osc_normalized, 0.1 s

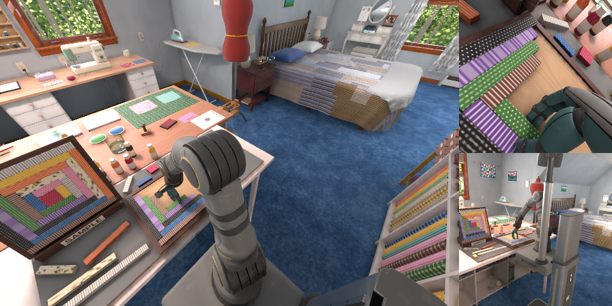R 408 -28 39, -39 2 -92, 92 0 -39, 27, tips 13 20 104, 20 59 105, 6 60 106. Base. Camera -4 99 670, 49 -52 -70, -73 -69 0

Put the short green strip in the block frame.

[0.002, -0.001, 0.050, 0.000, 0.000, 0.000, 0.31, 0.000, 0.000, 0.000, 0.000, 0.000, 0.000, 0.000, 0.000, 0.000, 0.000, 0.000, 0.000]
